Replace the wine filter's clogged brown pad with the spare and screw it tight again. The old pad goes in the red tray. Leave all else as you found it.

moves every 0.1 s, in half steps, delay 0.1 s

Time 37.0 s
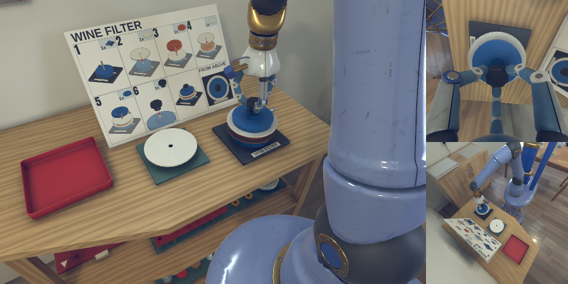C544 R528601394500600500477500597035t500475646i522512646m478512646e532496324

R501496502500394500500
R501496502500394500500
R501496502500394500500
R501494502500394500500
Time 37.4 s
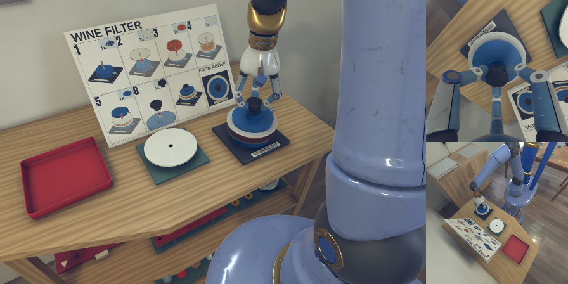C544 R528601394501600500409501542035t500475646i523512646m478512646e536496325

R501494502501396502500
R501494502501394502500
R500492500502394499500
R500492500502394499500
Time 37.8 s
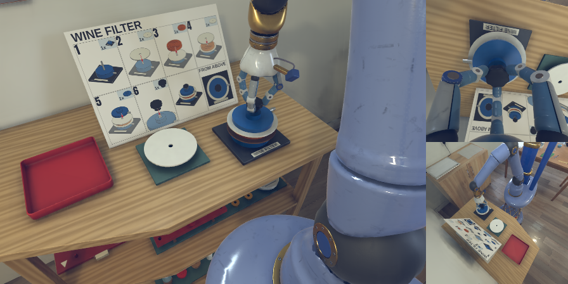C544 R528601394500600500403500475035t500475646i523512646m478513646e538496325

R500490500500394500500
R501490502500396500500
R500490500502394499500
R500488500502398499500
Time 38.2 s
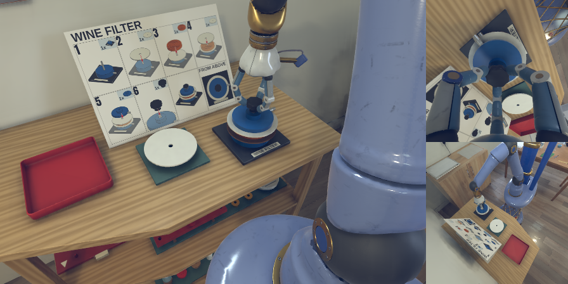C544 R528601394500600500460500408035t500475646i523513646m478513646e542496326

R500488500500410500500
R500498500500428500500
R500500500500460500500e513502502
hold
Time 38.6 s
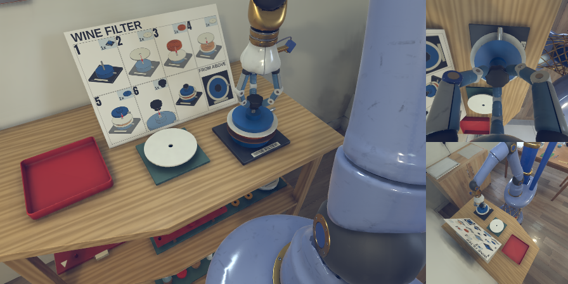C544 R528599395500600501511501401035t500475646i523513646m478513646e544496325

R502500499500498500500
hold
hold
hold
hold
